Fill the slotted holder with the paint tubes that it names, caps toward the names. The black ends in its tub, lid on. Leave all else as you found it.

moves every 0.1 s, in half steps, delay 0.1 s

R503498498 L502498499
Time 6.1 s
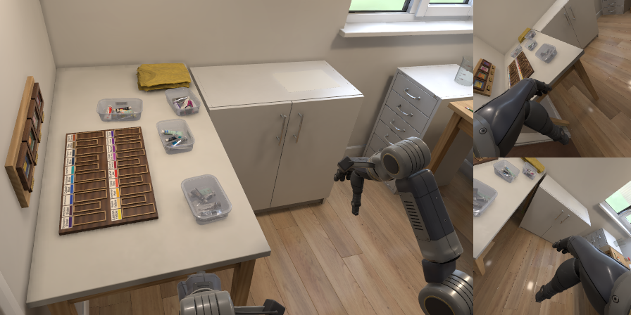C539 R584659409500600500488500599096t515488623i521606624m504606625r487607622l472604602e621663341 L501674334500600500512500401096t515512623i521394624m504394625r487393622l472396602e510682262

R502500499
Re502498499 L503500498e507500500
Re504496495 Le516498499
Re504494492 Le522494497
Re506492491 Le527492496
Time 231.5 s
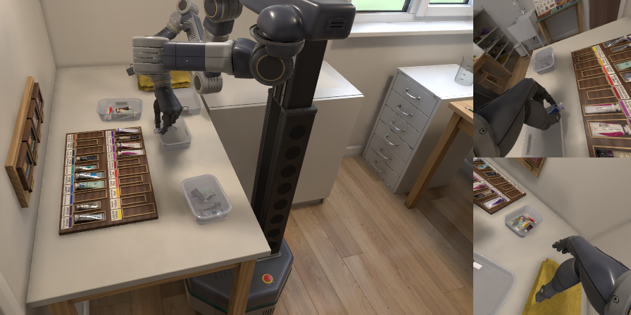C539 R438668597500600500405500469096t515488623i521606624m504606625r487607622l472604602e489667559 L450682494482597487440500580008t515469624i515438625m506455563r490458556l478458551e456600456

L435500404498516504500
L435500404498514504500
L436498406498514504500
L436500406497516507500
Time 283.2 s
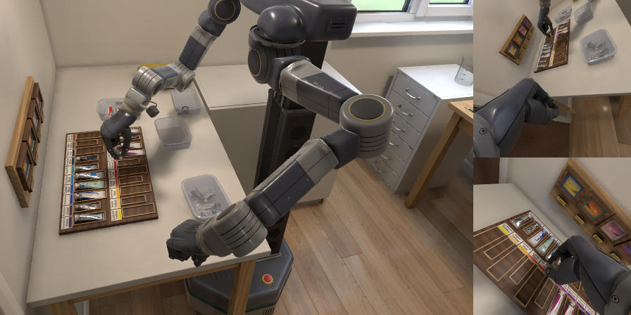C539 R427682461503600496411500454000t515537624i517559626m507545563r490543556l478542551e462658549 L492668362500600500574500433000t514461625i518450625m507457573r490459565l479461559e567593385

R493498486496572501500
R497500488496574501500t502510497i500491497
R500500490496574501500
R506498491497572499500
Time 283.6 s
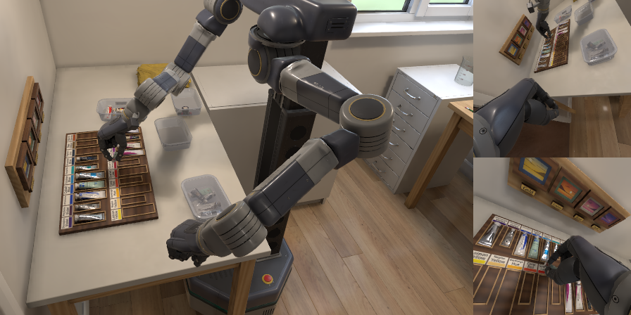C539 R425682457498600492401500515000t515537624i516559626m507545563r490543556l478542551e460654531 L492668362500600500574500433000t514461625i518450625m507457573r490459565l479461559e567593385

R512500492498572501500
R515502494497572502500e505470429
R517508496497562502500
R515514497498550501500
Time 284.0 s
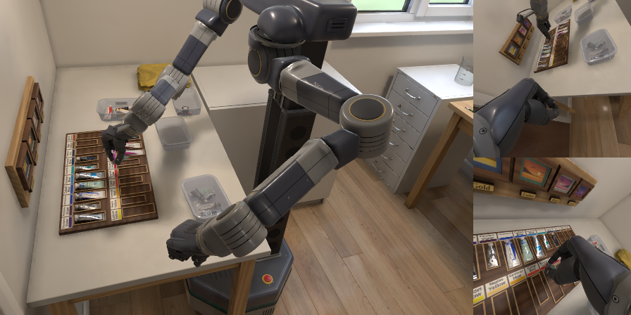C539 R426682455494599492419500559000t515537624i516559626m507545563r490543556l478542551e461649519 L492668362500600500574500433000t514461625i518450625m507457573r490459565l479461559e567593385

R513516498498544501500e527488458
R514520500497544502500e547496456
R523532502499550503500e554494451
R526538502499548503500e537486455
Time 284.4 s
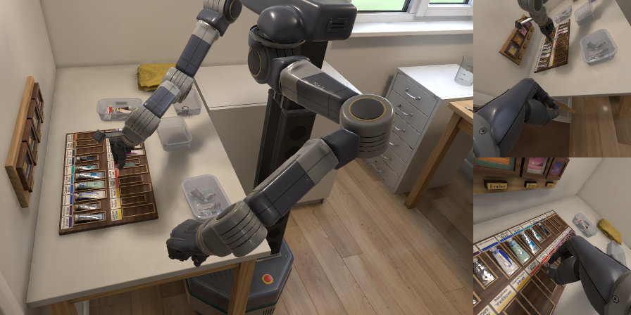C539 R430687454489599494450500586000t515537624i516559626m507545563r490543556l478542551e470646507 L492668362500600500574500433000t514461625i518450625m507457573r490459565l479461559e567593385

R517524500499532503500
R508510502498516501500
hold
R502500503500502500500
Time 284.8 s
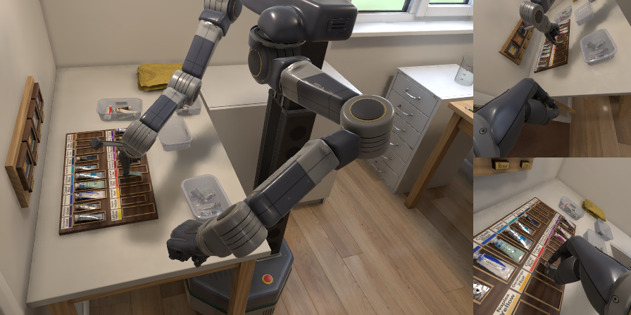C539 R433692454487599496469499595000t515537624i516559626m507545563r490543556l478542551e472645503 L492668362500600500574500433000t514461625i518450625m507457573r490459565l479461559e567592385

hold
hold
hold
hold
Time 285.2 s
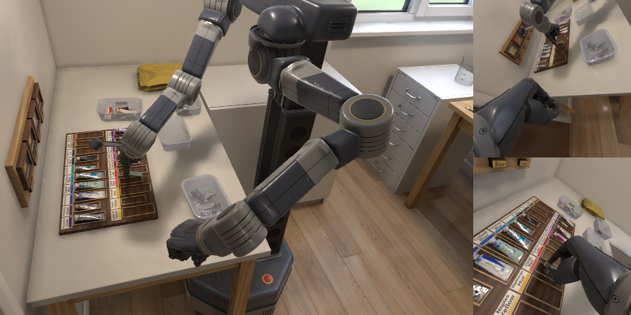C539 R433692454487599497470499595000t515537624i516559626m507545563r490543556l478542551e472644503 L492668362500600500574500433000t514461625i518450625m507457573r490459565l479461559e567592385

hold
hold
R499498503
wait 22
R497502502499498498500
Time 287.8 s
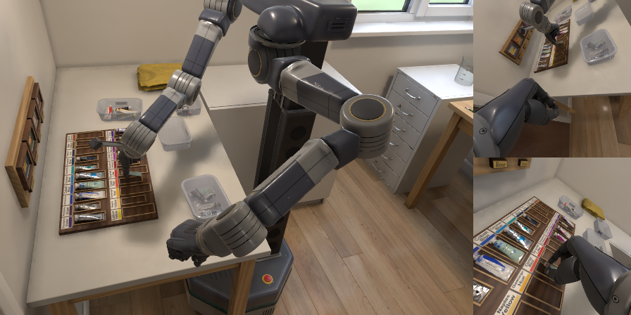C539 R433692454487599497469499595000t515537624i516559626m507545563r490543556l478542551e472644503 L492668362500600500574500433000t514461625i518450625m507457573r490459565l479461559e567593385

R493508500499496496500
R494518502
R499526503
R502522503
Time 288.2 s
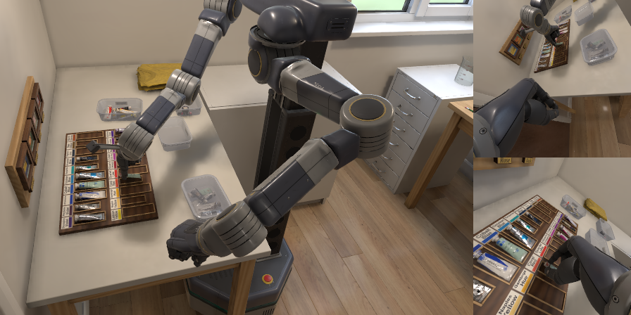C539 R431695454489599497468500595000t515537624i516559626m507545563r490543556l478542551e472644503 L492668362500600500574500433000t514461625i518450625m507457573r490459565l479461559e567593385

R502512503
R502504503
Rt501508498i501493498
R501500502t500503499i500498499
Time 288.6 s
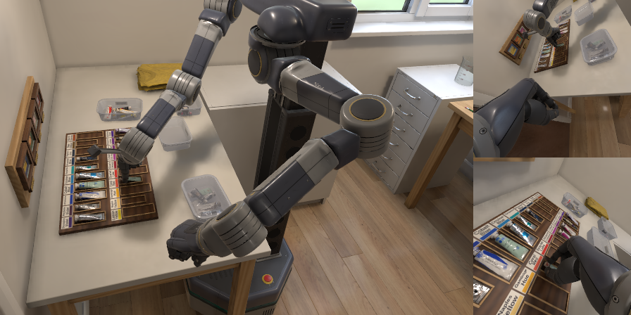C539 R432698454489599496468500595000t515536624i516559626m507545563r490543556l478542551e472644503 L492668362500600500574500433000t514461625i518450625m507457573r490459565l479461559e567592385

Rt500499500i500501500
Rt500498500i500502500
Rt500497500i499503500
Rt500496500i499504500
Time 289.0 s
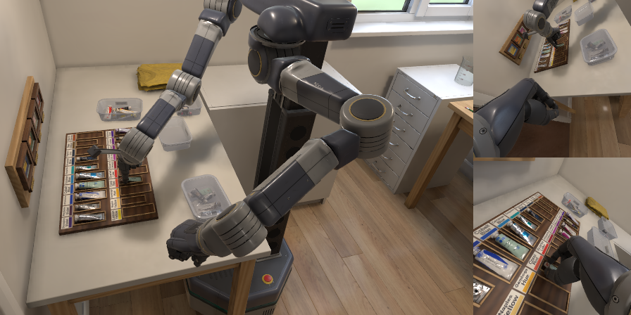C539 R432698454489599496468500595004t515534624i516561626m507545563r490543556l478542551e472644503 L492668362500600500574500433000t514461625i518450625m507457573r490459565l479461559e567593385

Rt500494500i499504500m500498503r500498504l500499501
Rm500498505r500499504l501498505
Rm500499508r500498507l500499504
Ri500500499l500499503
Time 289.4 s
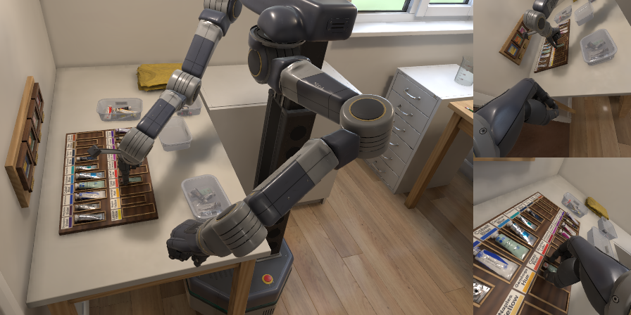C539 R432698454489599496468500595010t515529624i515565626m507543567r490542559l479540554e472644503 L492668362500600500574500433000t514461625i518450625m507457573r490459565l479461559e567593385

Rm499500504r500500503l500500502
Rm499500502r500500502
Rm500500502r500500502l500500502
hold
Rm500501502r500500502l500500502
hold
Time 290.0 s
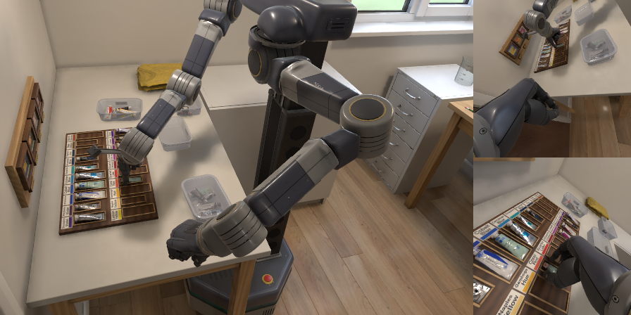C539 R432698454489599496468500595011t515528624i515565625m506543574r490541566l478540558e472644503 L492668362500600500574500433000t514461625i518450625m507457573r490459565l479461559e567593385

Rl501500501
hold
Rl501499501
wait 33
R502488503
R502476503
R499466506500498500500
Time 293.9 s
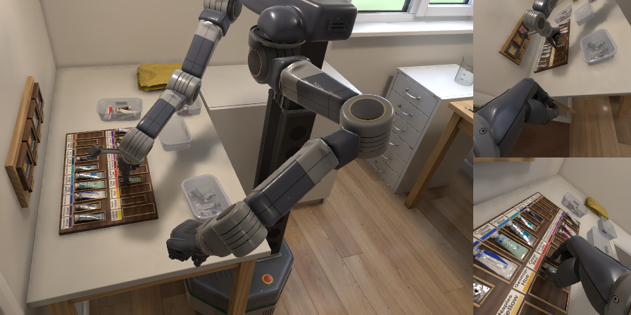C539 R432697454489599496468500595011t515528624i515565625m506544574r490541566l479539560e472644503 L492668362500600500574500433000t514461625i518450625m507457573r490459565l479461559e567593385

R498462508500494500500e509508503
R498458508498492501500e537514494
R497460517500488500500e557518495
R490466543502470499500e546538529
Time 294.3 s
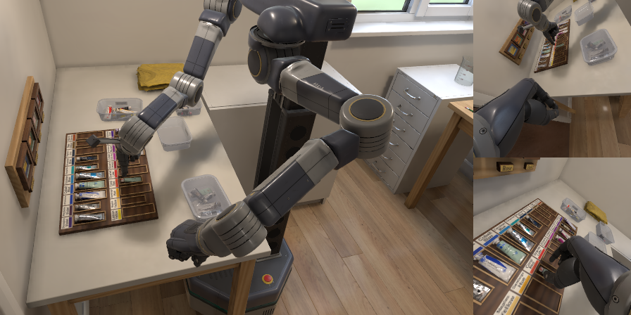C539 R431689454489599495464501593011t515528624i515565625m506544574r490541566l479539560e475646503 L492668362500600500574500433000t514461625i518450625m507457573r490459565l479461559e567593385

R482472566502450499500
R477484581499438498500
R476496586501432497500 L499496506500500500500
R476500586501430497500
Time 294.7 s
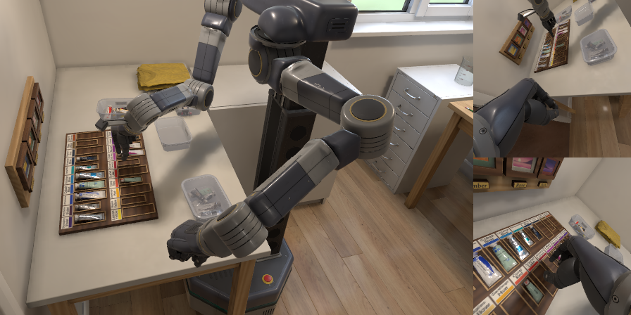C539 R427684469494599492431502572011t515528624i515565625m506544574r490541566l479539560e483660523 L492668362500600500574500433000t514461625i518450625m507457573r490459565l479461559e567592385

R477500583501428497500
R478498582502428499500 L503500501
R479498584503430498500
R478500585503430498500
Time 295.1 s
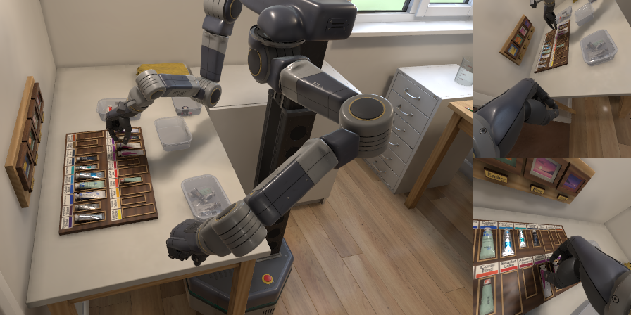C539 R422684487501600491404503526011t515528624i515565625m506544574r490541566l479539560e492667543 L492668362500600500574500433000t514461625i518450625m507457573r490459565l479461559e567593385

R475500584502430499500
R475498584503430501500
R478498585504428499500
R478500585504428499500
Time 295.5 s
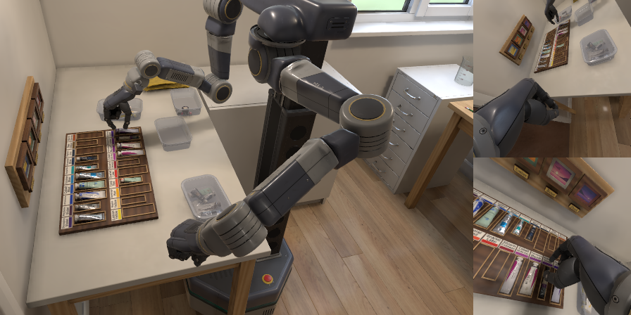C539 R417684506506600495403505475011t515528624i515565625m506544574r490541566l479539560e499667550 L492668362500600500574500433000t514461625i518450625m507457573r490459565l479461559e567593385

R477500583503428501500
R476500582503428501500
R478500582503428501500
R478498582502428503500
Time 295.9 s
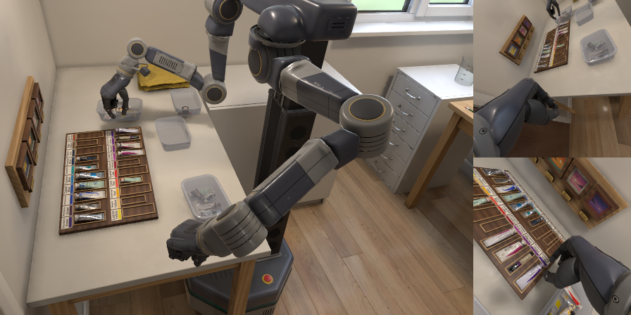C539 R411684524507600501430506429011t515528624i515565625m506544574r490541566l479539560e489667546 L492668362500600500574500433000t514461625i518450625m507457573r490459565l479461559e567593385

R478498585502428503500
R478500585504428502500
R478502582504430502500
R482510570502440503500e437476535
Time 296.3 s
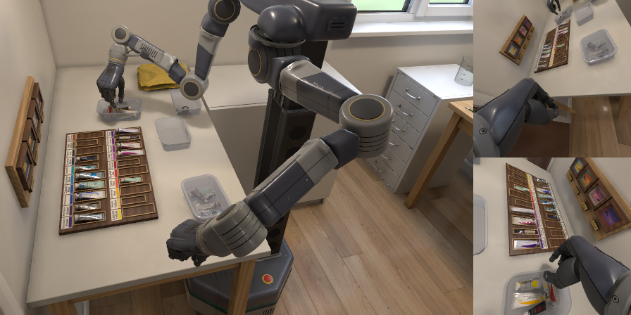C539 R407684540504600505470506405011t515528624i515565625m506544574r490541566l479539560e475663547 L492668362500600500574500433000t514461625i518450625m507457573r490459565l479461559e567593385

R484516559502450503500e460482559
R490516546501464502500e477486559
R496514529501478502500e489492534
R499508513501490502500
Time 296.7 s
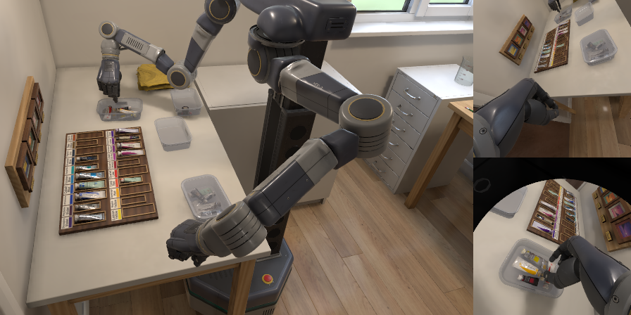C539 R403687554500600507509507401011t515528624i515565625m506544574r490541566l479539560e465659559 L492668362500600500574500433000t514461625i518450625m507457573r490459565l479461559e567593385

hold
R501500502
hold
hold
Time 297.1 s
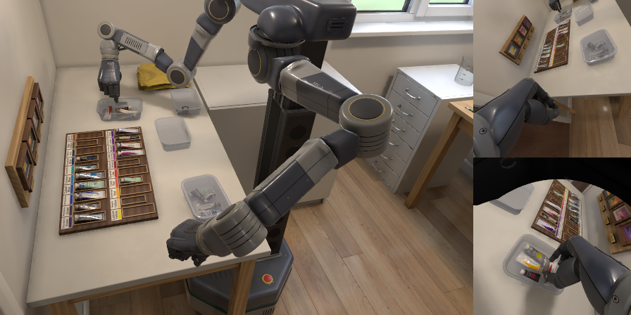C539 R403688554499600508512508401011t515528624i515565625m506544574r490541566l479539560e464659559 L492668362500600500574500433000t514461625i518450625m507457573r490459565l479461559e567593385

hold
hold
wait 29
R500502500500506500500t500499500i500501500
R498506501500510500500
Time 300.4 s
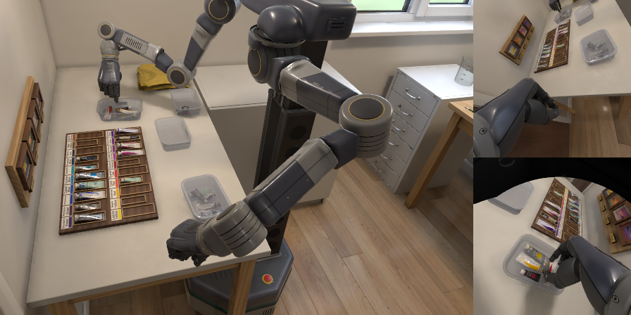C539 R402688554499600508510508401012t515528624i515566625m506544574r490541566l479539560e465659559 L492668362500600500574500433000t514461625i518450625m507457573r490459565l479461559e567593385

R498516501500508500500t500499500
R499528503500506500500
R501540502
R502546503
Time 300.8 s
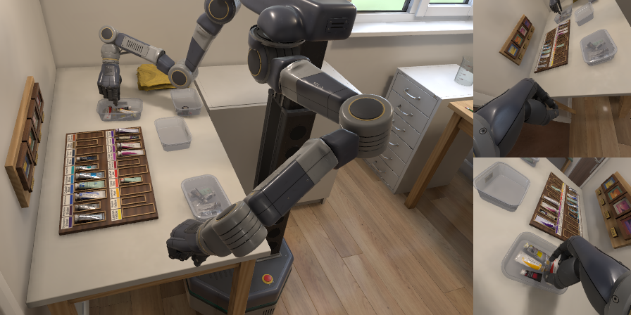C539 R402692554500600508506508400013t515527624i515566625m506544574r490541566l479539560e466660558 L492668362500600500574500433000t514461625i518450625m507457573r490459565l479461559e567593385

R502542503
R501534502
R503520501
R501510502
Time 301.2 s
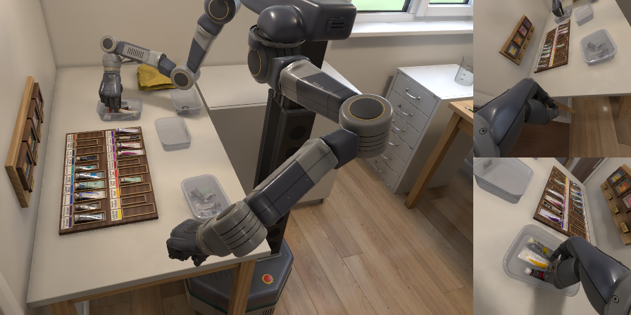C539 R402701554500600508505508400013t515527624i515566625m506544574r490541566l479539560e468661558 L492668362500600500574500433000t514461625i518450625m507457573r490459565l479461559e567593385

hold
hold
Rt500504500i500497500
Rt500505500i500496500
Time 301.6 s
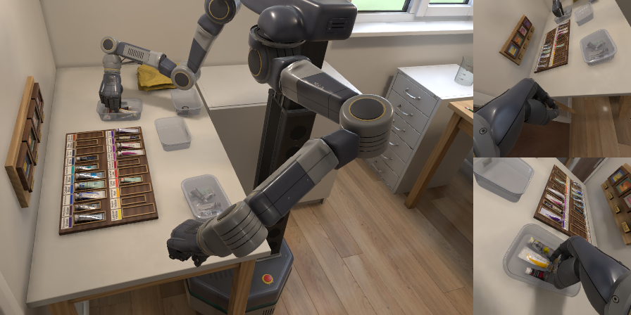C539 R402701554499600508505508400012t515528624i515566625m506544574r490541566l479539560e468661558 L493668362500600500574500433000t514461625i518450625m507457573r490459565l479461559e567593385

Rt500505500
Rt500505500i500496500
Rt500504500i500496500
Rt500504500i500496500
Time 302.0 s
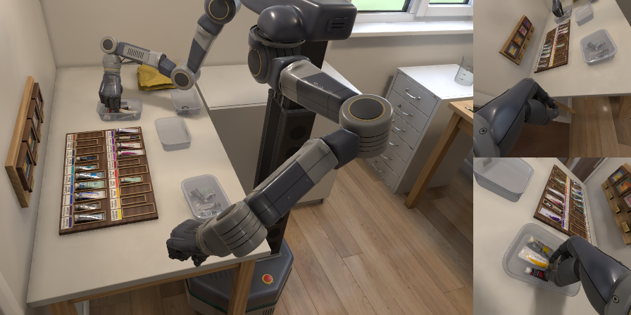C539 R402701554499600508505508400005t514533624i515562625m506544574r490541566l479539560e468661558 L492668362500600500574500433000t514461625i518450625m507457573r490459565l479461559e567593385

Rt501502499i500498499
Rt502508497i502491497m500500498r500500498l500501498
Rt502514495i502486495m500500497r500500497l500500497
Rt502516495i502485495l501500497
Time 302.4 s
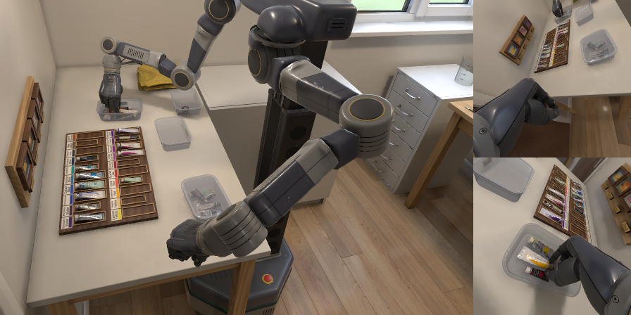C539 R402701554499600508506508400002t515535624i516559625m506544573r490541565l479539558e468661558 L492668362500600500574500433000t514461625i518450625m507457573r490459565l479461559e567593385

Ri502485494m500500497r500500497l501500497
Rm500500497r500500497
Rm500500497r500500497l500500498
Rm500500497r500500497l500500498
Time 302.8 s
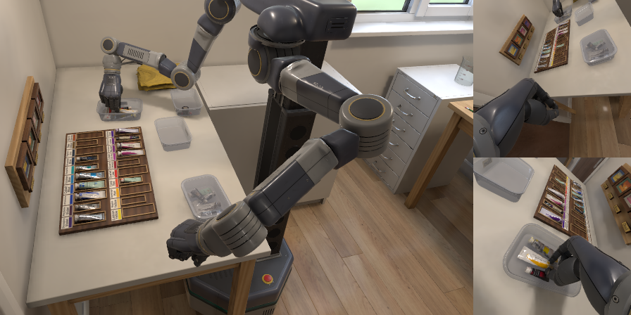C539 R402702554500600508506508400001t514536624i516559625m506544569r490540561l479539555e468661558 L492668362500600500574500433000t514461625i518450625m507457573r490459565l479461559e567593385

hold
Rt503515495m500500497r500500497l500501498
hold
R501492502m500500497r499501498l500501498
R501478502
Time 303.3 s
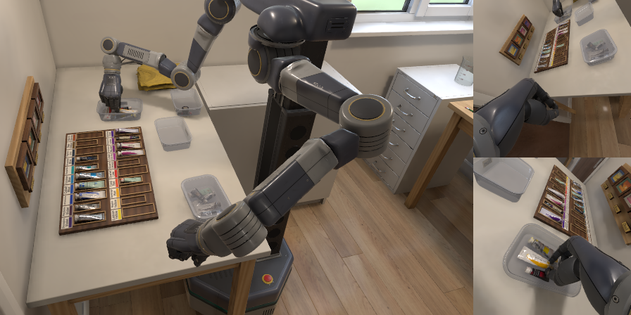C539 R402701554500600508506508400001t515536624i516559625m506544566r491540558l479540552e468661558 L492668362500600500574500433000t514461625i518450625m507457573r490459565l479461559e567593385

R501452502t502511497i502490497m500500497r500501499l500501499
R501430502t501506499i501495499m500501498r500501499
R504426495t501506498
R506432484500498500500t501507498i501493498r500502499e488492515
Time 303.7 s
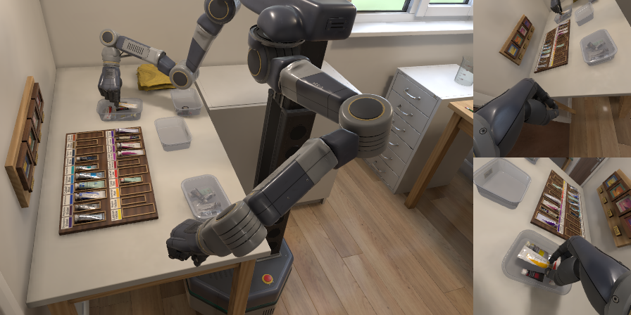C539 R402690554499600508505508400002t515535624i516560625m507545563r490542557l478541551e466660558 L492668362500600500574500433000t514461625i518450625m507457573r490459565l479461559e567593385

R513454455499496498500t501506498e502500513
R523480427497496499500t501507498e516508492
R530496405498494501500t501506498
R532500394498492501500i500494498m500500501
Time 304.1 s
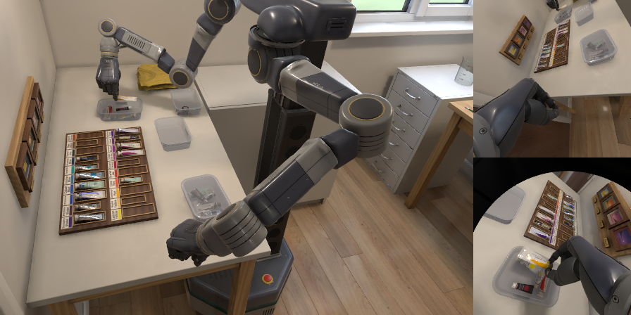C539 R405682542499600507508507401002t515535624i516560625m507545563r490543556l478541551e468661557 L492668362500600500574500433000t514461625i518450625m507457573r490459565l479461559e567593385

R531500389498492501500
R533500388497494502500
R533500391496494501500t501507498i501493498
R533500391497494499500t501509497i501491497
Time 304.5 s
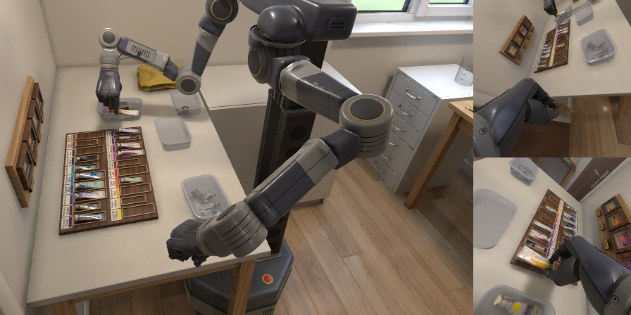C539 R412682517498600506514507401003t515535624i516560625m507545563r490543556l478541551e473663551 L492668362500600500574500433000t514461625i518450625m507457573r490459565l479461559e567593385

R533498391498492501500t502511497i502489497
R533498391497492502500t502512496i502488496m500500499
R533498391497494502500t502513496i502486495
R533500391497494502500t502515495i502485494
